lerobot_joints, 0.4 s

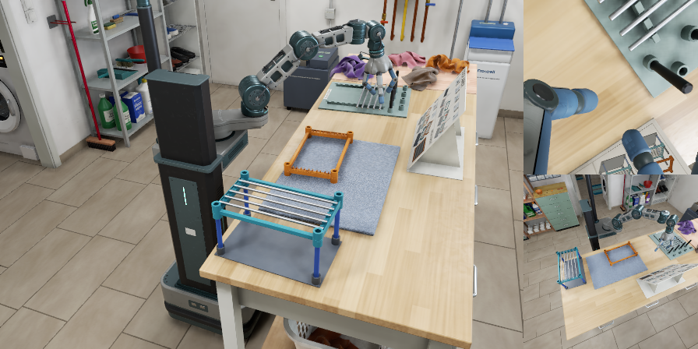R joints 60 -6 43 49 1 76 22, 462 -588 1024, 12 -17 -98, 21 -96 20, 40, tips 0 -30 157, 124 0 138, 0 30 158, -124 0 138. Torso joints 573. Base. Camera -1407 -882 1812, 76 35 -55, 40 -92 -4
{"j1.pos": 60.0, "j2.pos": -6.1, "j3.pos": 42.7, "j4.pos": 49.2, "j5.pos": 1.4, "j6.pos": 76.0, "j7.pos": 21.6, "grip.pos": 25, "thumb_x.pos": 0.0, "thumb_y.pos": -29.8, "thumb_z.pos": 157.3, "index_x.pos": 123.7, "index_y.pos": 0.0, "index_z.pos": 137.8, "middle_x.pos": 0.0, "middle_y.pos": 29.6, "middle_z.pos": 157.5, "ring_x.pos": -124.1, "ring_y.pos": 0.0, "ring_z.pos": 137.9, "t1.pos": 572.9, "forward.pos": 0.0, "left.pos": 0.0, "turn_left.pos": 0.0}

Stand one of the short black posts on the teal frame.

{"j1.pos": 59.6, "j2.pos": -6.4, "j3.pos": 42.9, "j4.pos": 49.3, "j5.pos": 1.1, "j6.pos": 73.6, "j7.pos": 4.6, "grip.pos": 25, "thumb_x.pos": 0.0, "thumb_y.pos": -29.7, "thumb_z.pos": 157.4, "index_x.pos": 123.6, "index_y.pos": 0.0, "index_z.pos": 138.4, "middle_x.pos": 0.0, "middle_y.pos": 29.5, "middle_z.pos": 157.6, "ring_x.pos": -123.3, "ring_y.pos": 0.0, "ring_z.pos": 137.9, "t1.pos": 572.9, "forward.pos": 0.0, "left.pos": 0.0, "turn_left.pos": 0.0}
